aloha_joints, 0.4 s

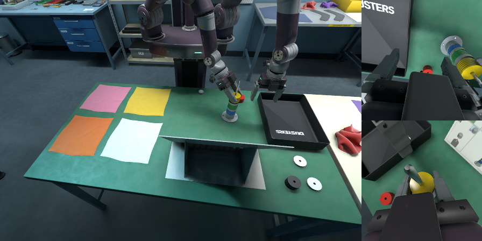R joints -60 41 33 88 0 -28 0, 334 281 954, 36 62 -70, 87 -50 0, 48. L joints 37 25 32 100 0 23 -37, 347 403 969, 0 0 -100, 0 -100 0, 94. Torso joints 806. Base. Camera 981 114 1503, -64 -12 -76, -14 99 -4
[0.639, 0.434, 0.567, 1.741, -0.001, 0.401, -0.638, 1.00, -1.043, 0.719, 0.573, 1.544, 0.002, -0.496, -0.008, 0.52, 0.806, 0.000, 0.000, 0.000]

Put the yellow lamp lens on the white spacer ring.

[0.639, 0.434, 0.567, 1.741, -0.001, 0.401, -0.639, 1.00, -1.044, 0.730, 0.575, 1.537, 0.003, -0.500, -0.008, 0.41, 0.806, 0.000, 0.000, 0.000]
